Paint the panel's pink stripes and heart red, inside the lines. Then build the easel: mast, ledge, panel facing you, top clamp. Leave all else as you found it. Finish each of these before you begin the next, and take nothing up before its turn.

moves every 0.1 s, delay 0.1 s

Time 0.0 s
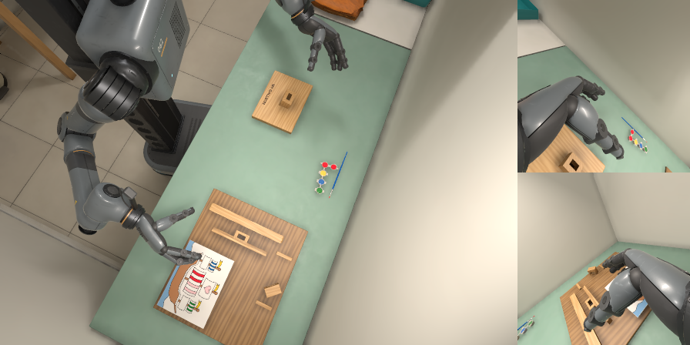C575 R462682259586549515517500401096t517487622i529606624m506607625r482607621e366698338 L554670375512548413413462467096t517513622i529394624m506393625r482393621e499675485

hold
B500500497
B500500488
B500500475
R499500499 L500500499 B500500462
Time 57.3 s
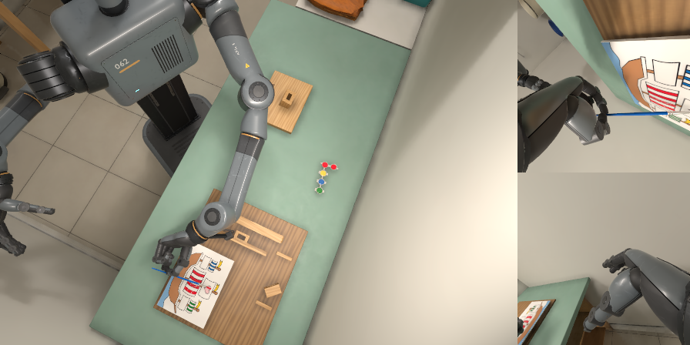C575 R360682261574549454448500415096t517487622i529606623m506607625r482607621e341697384 L442698233465506407582454466000t517462607i524450609m506456569r487459561e504671352

L508493498
L513498496
L509501497
L500502500
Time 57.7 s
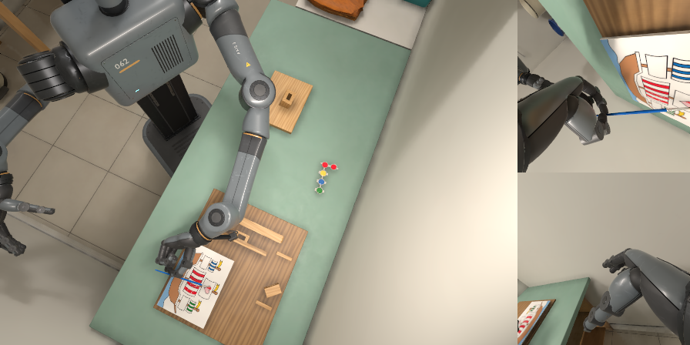C575 R360682261574549454448500415096t517487622i529606623m506607625r482607621e341697384 L446696232465507407582454466000t517462607i524450609m506456569r487459561e504669352

L496504501
L495506502
L496505502
L496502502
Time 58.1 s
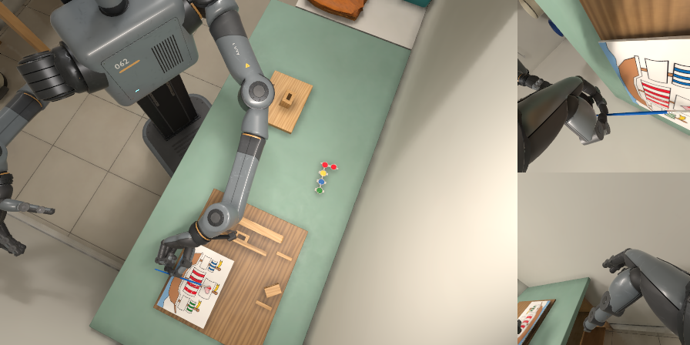C575 R360682261574549454448500415096t517487622i529606624m506607625r482607621e341697384 L444698232465506407582454466000t517462607i524450609m506456569r487459561e504670352

L497500502
L497499502
L498495501
L500490501e507490499
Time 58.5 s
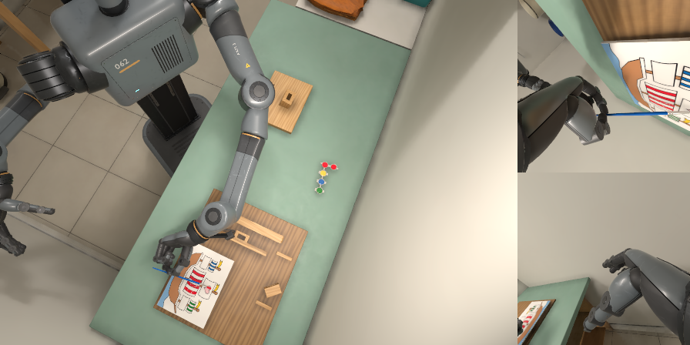C575 R360682261574549454448500415096t517487622i529606624m506607625r482607621e341697384 L442698233465506407582454466000t517462607i524450609m506456569r487459561e504671352

L503479503501500500500e513483501
L508471507503500500500
L522474519506499500500
L534483530509499501500
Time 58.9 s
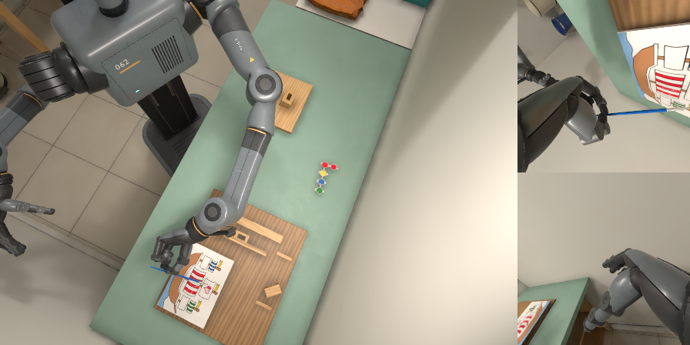C575 R360682261574549454448500415096t517487622i529606624m506607625r482607621e341698384 L445689235465509407582455465000t517462607i524450609m506456569r487459561e509664352

L542488536511499502500
L543490536512499502500
L543493535512499502500
L541494533511499503500
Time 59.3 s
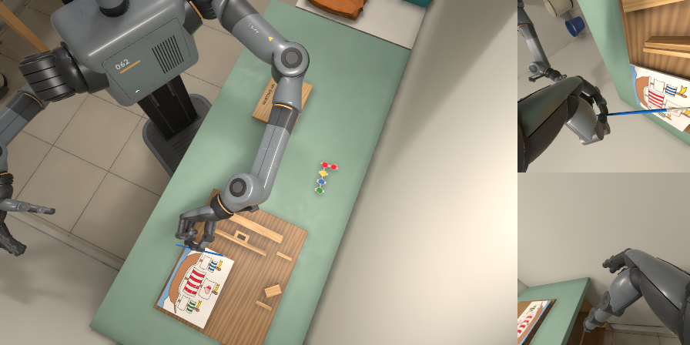C575 R360682261574549454448500415096t517487622i529606624m506607625r482607621e341698384 L463684251467524409584463460000t517462607i524450609m506456569r487459561e526655364

L536495528509500503500
L530497522507500502500
L527499520506500502500
L529499521506500503500
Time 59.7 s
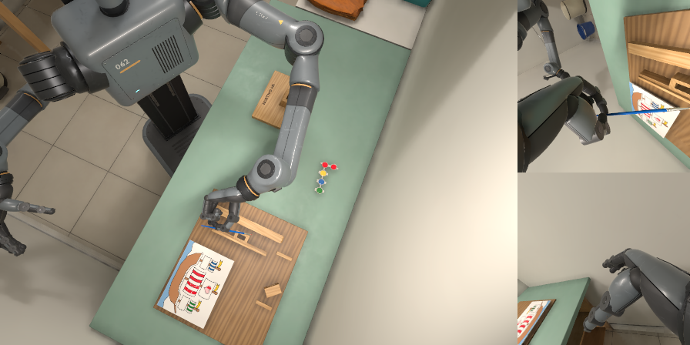C575 R360682261574549454448500415096t517487622i529606623m506607625r482607621e341698384 L478683263468534412586471458000t517462607i524450609m506456569r487459561e534650376

L536499526507499503500
L543499530508499504500
L546499533507499505500e512493531
L546499533506499504500
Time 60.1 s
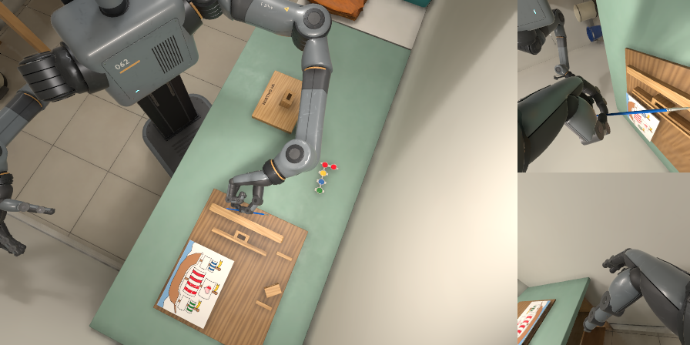C575 R360682261574549454448500415096t517487622i529606623m506607625r482607621e341698384 L494683275467541415588481456000t517462607i524450609m506456569r487459561e540648387

L545499534505499504500
L544500535504499504500
L545500536502499504500
L544499536501499504500
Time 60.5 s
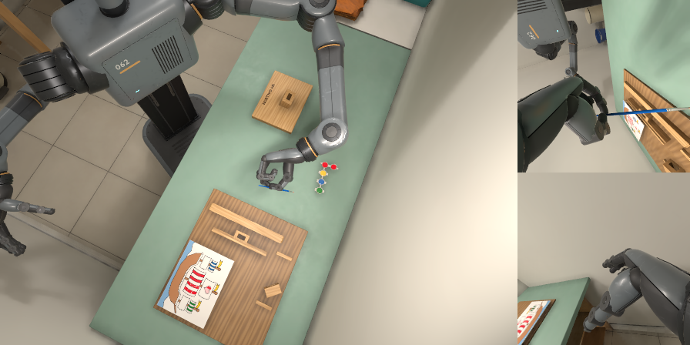C575 R360682261574549454448500415096t517487622i529606624m506607625r482607621e341698384 L513682290466544417590489457000t517462607i524450609m506456569r487459561e543646402

L544499536501498504500
L542499535501498504500e501495526
L538502533500499503500e500496521
L531506527499499502500e500499517
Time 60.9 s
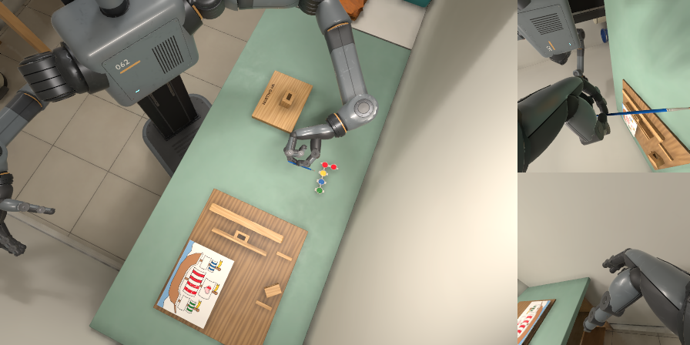C575 R360682261574549454448500415096t517487622i529606624m506607625r482607621e341698384 L532682306465543417591495460000t517462607i524450609m506456569r487459561e544645415

L518512515
L506517505
L501512500
hold
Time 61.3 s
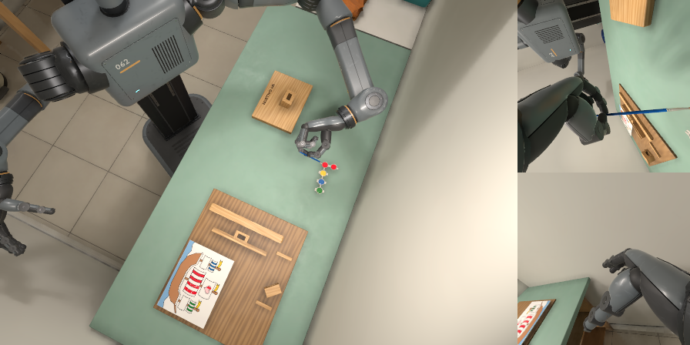C575 R360682261574549454448500415096t517487622i529606623m506607625r482607621e341698384 L538687312465542416592496460000t517462607i524450609m506456569r487459561e543646419

hold
hold
hold
L500501499
L502503500
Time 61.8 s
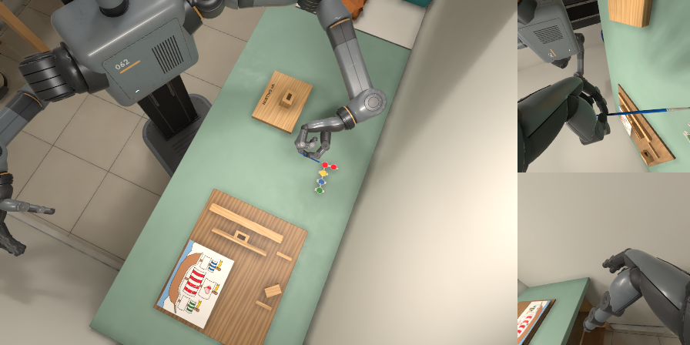C575 R360682261574549454448500415096t517487622i529606624m506607625r482607621e341698384 L538688312465542416592496460000t517462607i524450609m506456569r487459561e543647419

L505508500
L507511501
L507512501
L507510501
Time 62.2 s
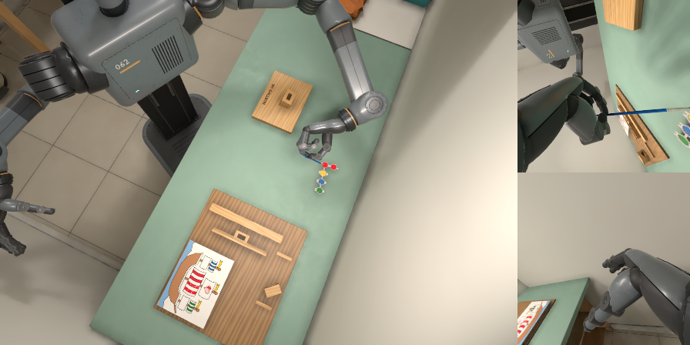C575 R360682261574549454448500415096t517487622i529606624m506607625r482607621e341698384 L541691312465542416592496460000t517462607i524450609m506456569r487459561e543648418

L504506501
L501501500
L497496500
L494490499
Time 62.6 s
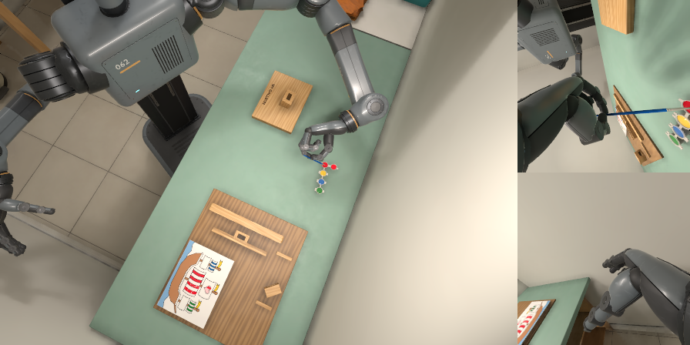C575 R360682261574549454448500415096t517487622i529606623m506607625r482607621e341698384 L542693312465542416592496460000t517462607i524450609m506456569r487459561e543650417

L493481499
L490475497
L483478488499501500500
L474486477498501499500
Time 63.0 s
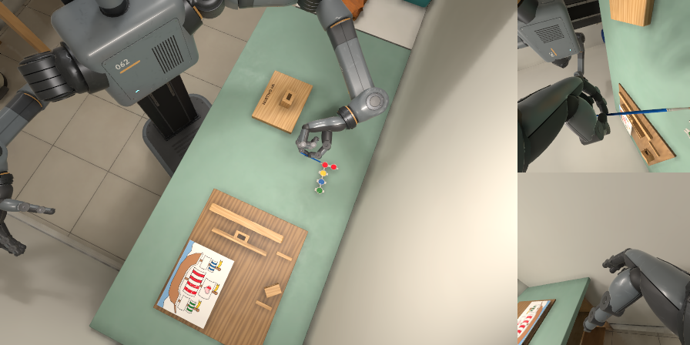C575 R360682261574549454448500415096t517487622i529606624m506607625r482607621e341698384 L538685311466542416592496460000t517462607i524450609m506456569r487459561e543647418

L467496469498502498500
L463501465497502497500e501502476
L461503464496501497500
L462503465496501497500
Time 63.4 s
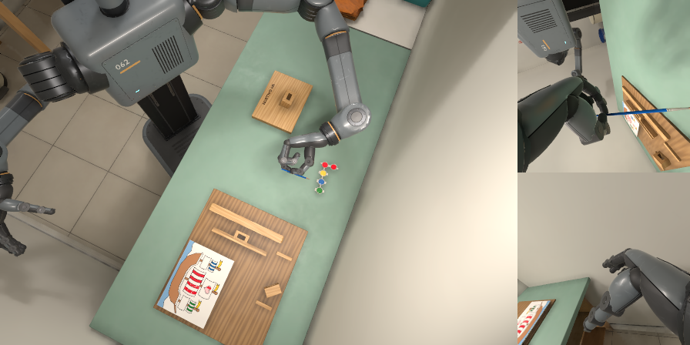C575 R360682261574549454448500415096t517487622i529606624m506607625r482607621e341698384 L523683297464540415590491458000t517462607i524450609m506456569r487459561e544647411

L465502469497501497500
L470501473497501497500
L475501479497501497500
L478500481497500498500
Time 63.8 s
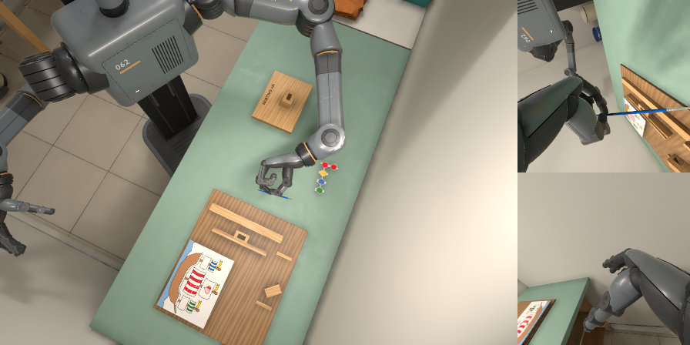C575 R360682261574549454447500415096t517487622i529606623m506607625r482607621e341698384 L509684284465538414589485457000t517462607i524450609m506456569r487459561e543649400

L474500478496500498500
L467500473495501497500
L462500469494501496500
L460500467494500496500e488502468
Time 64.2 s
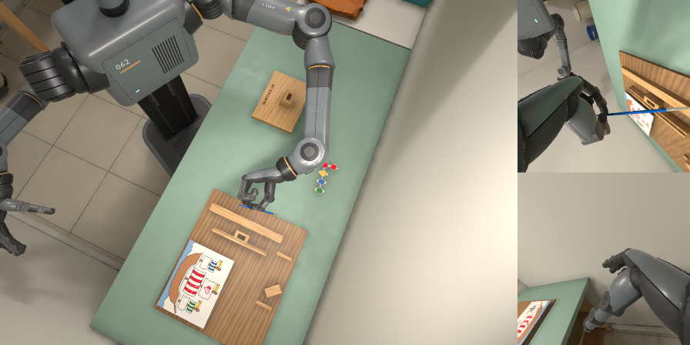C575 R360682261574549454448500415096t517487622i529606623m506607625r482607621e341698384 L497684273465533412588479457000t517462607i524450609m506456569r487459561e541651391

L461500469494500496500e487501470
L465501472494500496500e487501474
L472502478495500497500
L477500482495500498500
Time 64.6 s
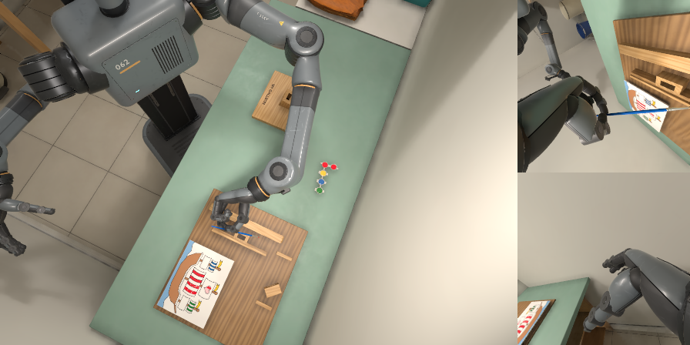C575 R360682261574549454448500415096t517487622i529606624m506607625r482607621e341698384 L480684260466528410586470459000t517462607i524450609m506456569r487459561e535652378

L476501481495501498500
L470502477494501498500
L464503472492501498500
L460503469491501497500
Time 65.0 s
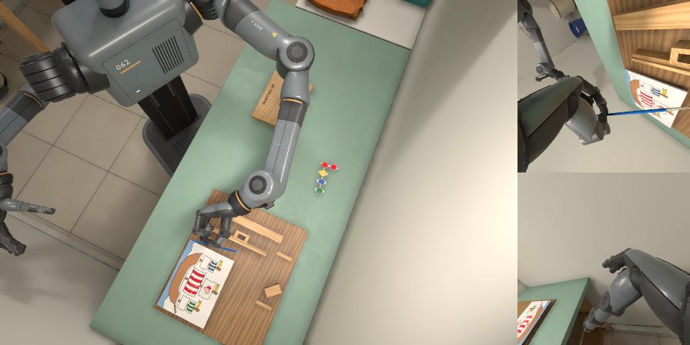C575 R360682261574549454448500415096t517487622i529606624m506607625r482607621e341698384 L469685250466521408584464460000t517462607i524450609m506456569r487459561e529655368

L459504468491501497500
L460505468492500498500
L467511473493500499500
L475516480494500499500
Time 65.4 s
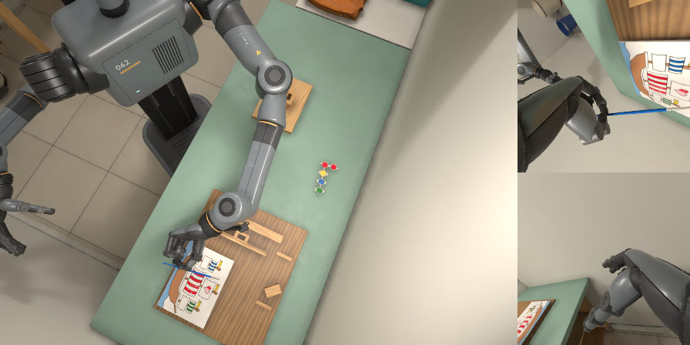C575 R360682261574549454447500415096t517487622i529606624m506607625r482607621e341698384 L451686236465511407582456464000t517462607i524450609m506456569r487459561e515660355

L487519489
L496517497499500500500
L501511500
hold
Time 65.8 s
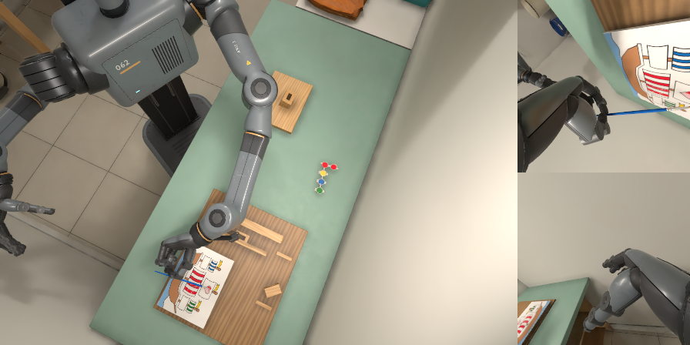C575 R360682261574549454448500415096t517487622i529606623m506607625r482607621e341698384 L446694232464507407582454465000t517462607i524450609m506456569r487459561e506666351

hold
hold
L500504501
L499508502
L498507502
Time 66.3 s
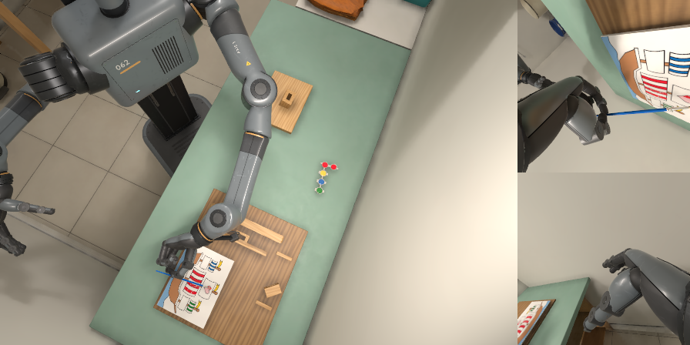C575 R360682261574549454448500415096t517487622i529606624m506607625r482607621e341698384 L446695232464507407582454465000t517462607i524450609m506456569r487459561e506667351

L496504502
L495505502
L496506502
L497504502
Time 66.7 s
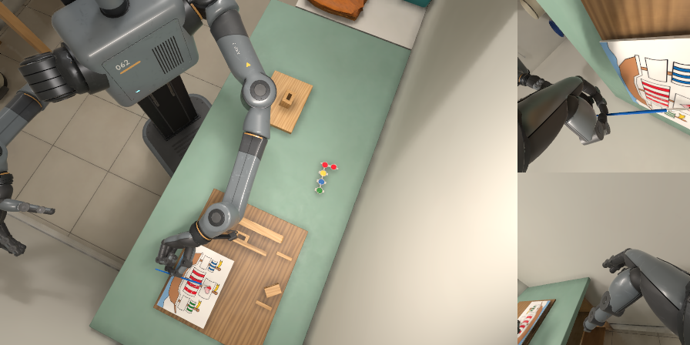C575 R360682261574549454448500415096t517487622i529606624m506607625r482607621e341698384 L444698233464507407582454465000t517462607i524450609m506456569r487459561e505669352

L497501502
L496500501
L496500500
L496500499
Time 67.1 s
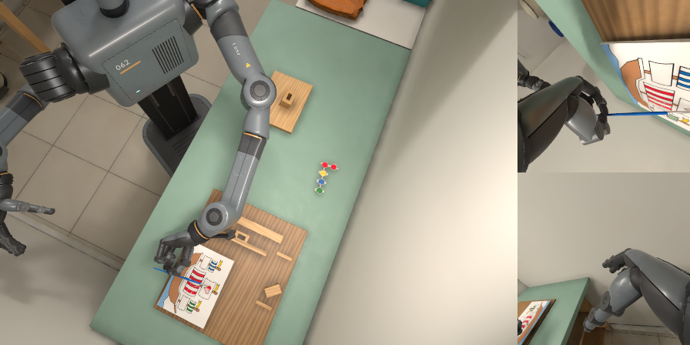C575 R360682261574549454448500415096t517487622i529606624m506607625r482607621e341698384 L443698233465507407582454466000t517462607i524450609m506456569r487459561e505669352

L496500499
L496500499
L496500498
L497500499
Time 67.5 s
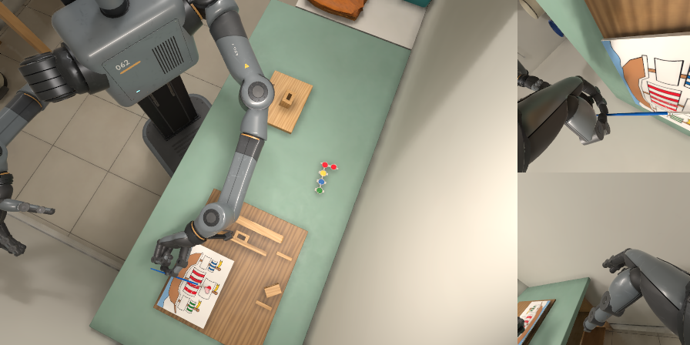C575 R360682261574549454448500415096t517487622i529606624m506607625r482607621e341698384 L441698232464507407582454465000t517462607i524450609m506456569r487459561e504670351

L497499500
L498495501
L501492500
L511494496
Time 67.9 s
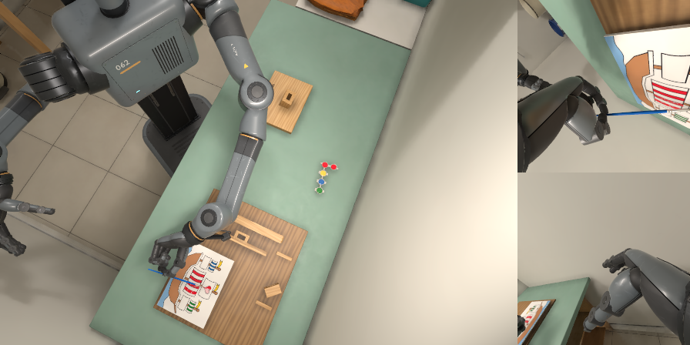C575 R360682261574549454448500415096t517487622i529606624m506607625r482607621e341698384 L440697232464507407582454465000t517462607i524450609m506456569r487459561e503669351

L518498494
L513501496
L502502499
L496504501
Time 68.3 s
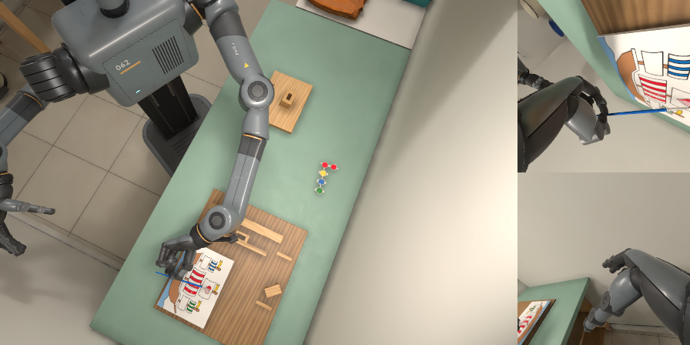C575 R360682261574549454448500415096t517487622i529606624m506607625r482607621e341698384 L445696231464507407582454465000t517462607i524450609m506456569r487459561e504668350

L495506502
L493505504
L492502504
L494500503
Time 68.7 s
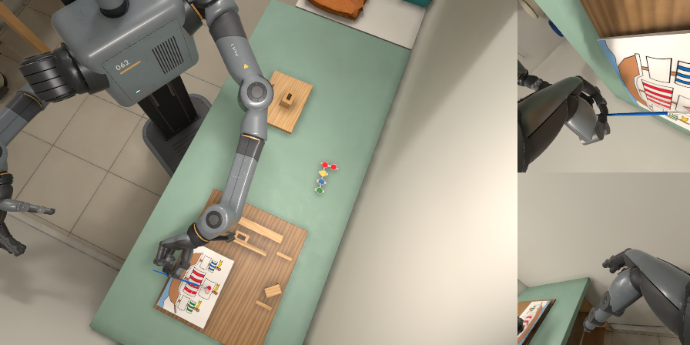C575 R360682261574549454448500415096t517487622i529606624m506607625r482607621e341698384 L442698232464507407582454465000t517462607i524450609m506456569r487459561e503669351

L497499502
L498495501
L501492500
L508494496
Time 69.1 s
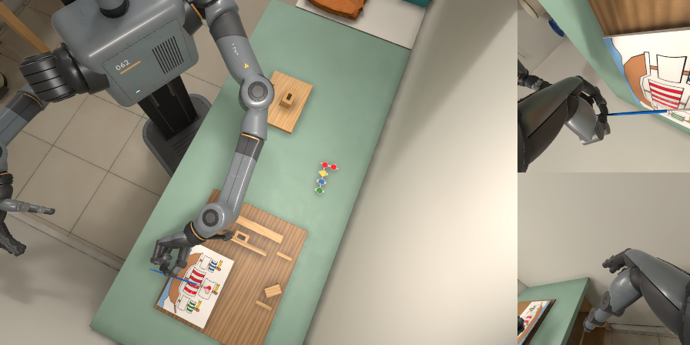C575 R360682261574549454448500415096t517487622i529606623m506607625r482607621e341698384 L441697232464507407582454465000t517462607i524450609m506456569r487459561e504669351

L513498493
L508501495
L500502499
L495504502
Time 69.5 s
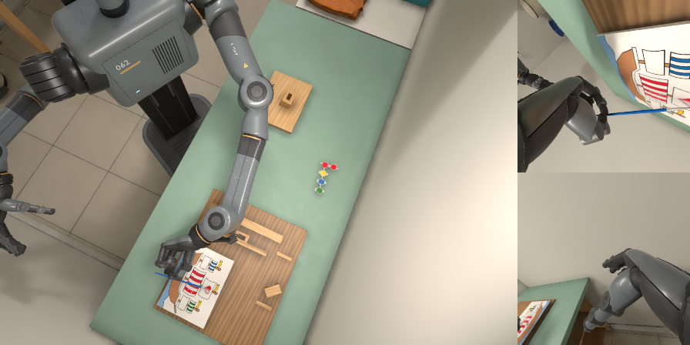C575 R360682261574549454448500415096t517487622i529606624m506607625r482607621e341698384 L445696230464507407582454465000t517462607i524450609m506456569r487459561e503668350

L495506503
L494505503
L493502503
L494500503
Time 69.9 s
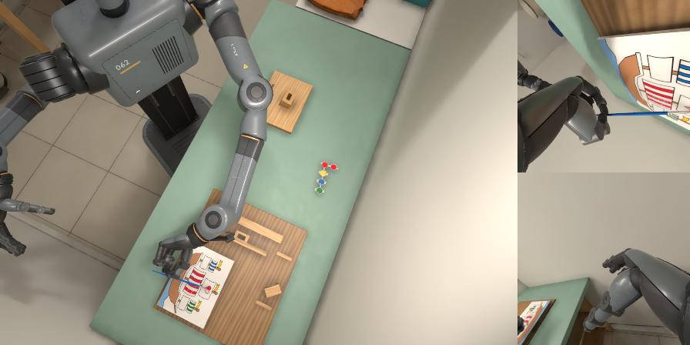C575 R360682261574549454448500415096t517487622i529606624m506607625r482607621e341698384 L442698231464507407582454465000t517462607i524450609m506456569r487459561e503669350

L496499502
L498496501
L501492500
L508493496
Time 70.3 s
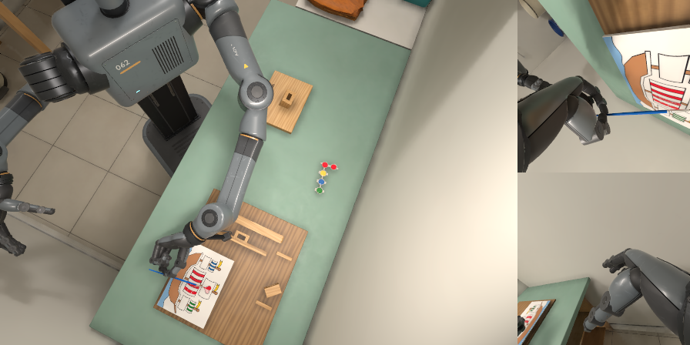C575 R360682261574549454448500415096t517487622i529606624m506607625r482607621e341698384 L441697232464507407582454465000t517462607i524450609m506456569r487459561e503669351

L514498493
L510501494
L500502499
L495504501
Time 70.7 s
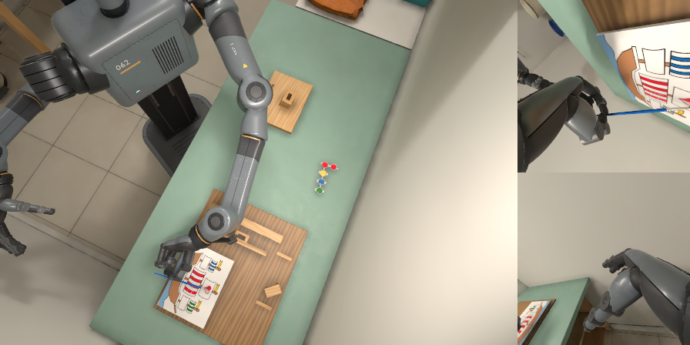C575 R360682261574549454448500415096t517487622i529606623m506607625r482607621e341698384 L444696230464507407582454465000t517462607i524450609m506456569r487459561e503668350

L495506502
L495505503
L494502504
L495500503
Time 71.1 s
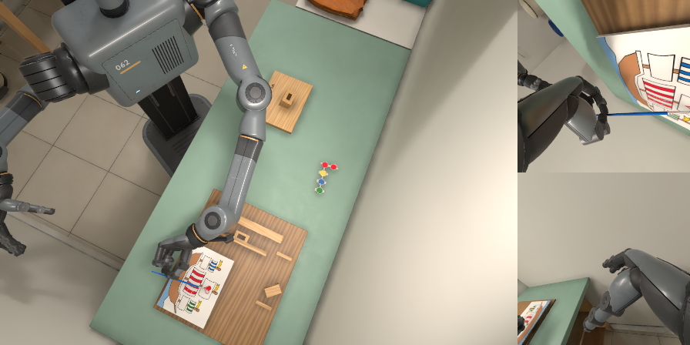C575 R360682261574549454448500415096t517487622i529606623m506607625r482607621e341698384 L442698231464507407582454465000t517462607i524450609m506456569r487459561e502670350

L496499502
L498496501
L500492500
L508493496
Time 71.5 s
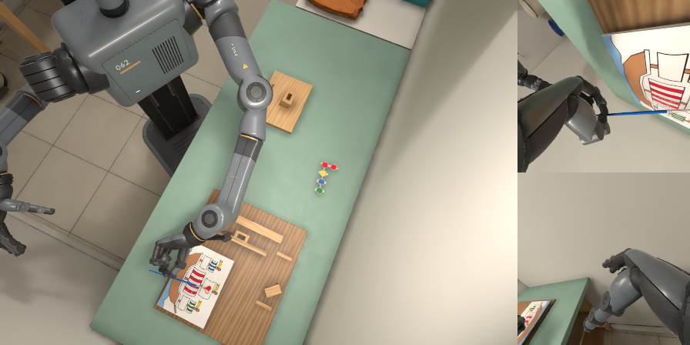C575 R360682261574549454448500415096t517487622i529606624m506607625r482607621e341698384 L441697232465507407582454466000t517462607i524450609m506456569r487459561e503669350

L515497492
L511501494
L501503498
L496505501
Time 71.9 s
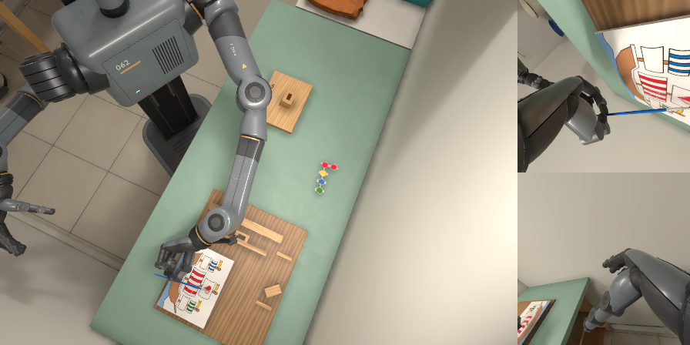C575 R360682261574549454448500415096t517487622i529606624m506607625r482607621e341698384 L445696229464507407582454465000t517462607i524450609m506456569r487459561e502668350

L495506502
L494504503
L493501504
L494500503
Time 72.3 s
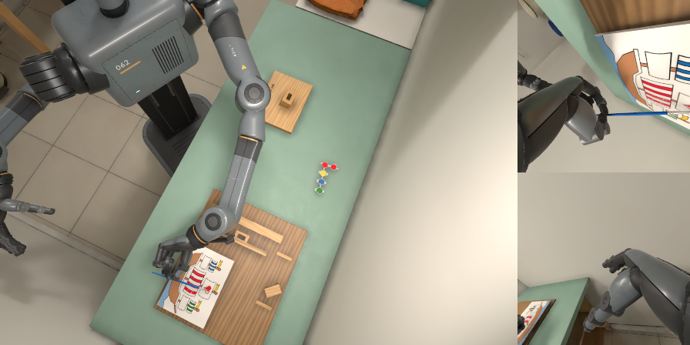C575 R360682261574549454448500415096t517487622i529606623m506607625r482607621e341698384 L442698230465507407582454466000t517462607i524450609m506456569r487459561e501669350

L496499502
L498496501
L500492501
hold
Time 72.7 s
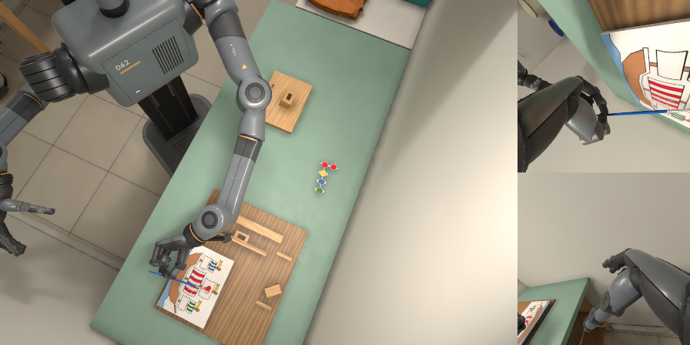C575 R360682261574549454448500415096t517487622i529606623m506607625r482607621e341698384 L441697231465507407582454466000t517462607i524450609m506456569r487459561e502669350

L500498500
hold
hold
L508499496
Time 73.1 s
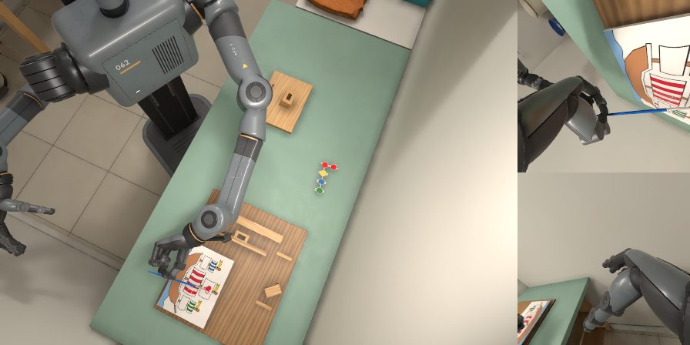C575 R360682261574549454448500415096t517487622i529606623m506607625r482607621e341698384 L441696231465507407582454465000t517462607i524450609m506456569r487459561e502668350

L514499492
L509501494
L500503498
L496505501
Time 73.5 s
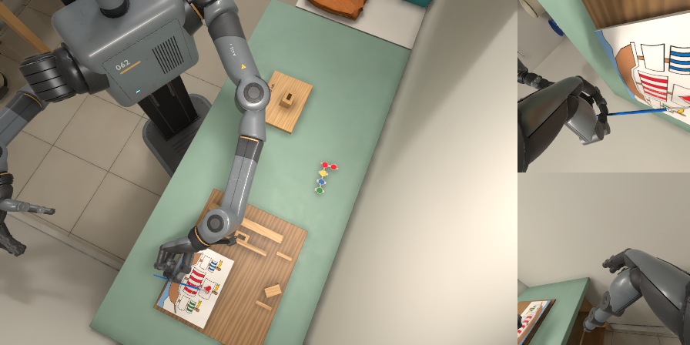C575 R360682261574549454448500415096t517487622i529606623m506607625r482607621e341698384 L444696229464507407582454465000t517462607i524450609m506456569r487459561e501668349

L495506503
L494504503
L494501503
L495500503
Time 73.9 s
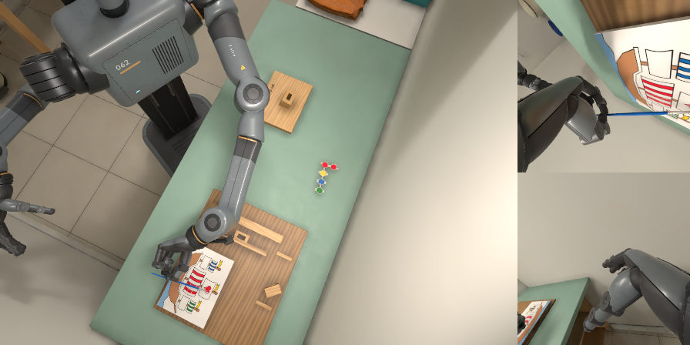C575 R360682261574549454448500415096t517487622i529606624m506607625r482607621e341698384 L442698230465507407582454466000t517462607i524450609m506456569r487459561e501669349

L496499502
L498495501
L501492500
L508494496
